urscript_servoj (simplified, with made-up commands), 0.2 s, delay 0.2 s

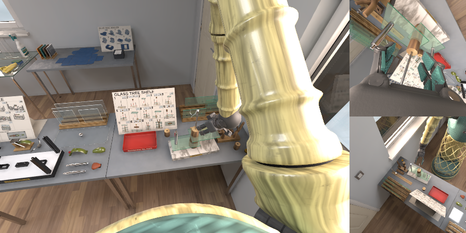R joints 133 5 -24 137 -33 43 4, 579 -400 259, 57 -2 -82, -17 98 -14, 68. Torso joints 810. Base. Head -23 45. Camera 126 -31 893, 65 -27 -70, -38 -92 0
servoj([2.3206, 0.0888, -0.4152, 2.3844, -0.5822, 0.7446, 0.0781])
rq_move(101)
set_torso([0.810])
set_base([0.000, 0.000, 0.0000])
set_head([-0.3943, 0.7820])

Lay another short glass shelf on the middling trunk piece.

servoj([2.4433, 0.0443, -0.4354, 2.2990, -0.7697, 0.3141, 0.1144])
rq_move(117)
set_base([0.000, 0.000, -0.0005])
set_head([-0.3919, 0.7816])
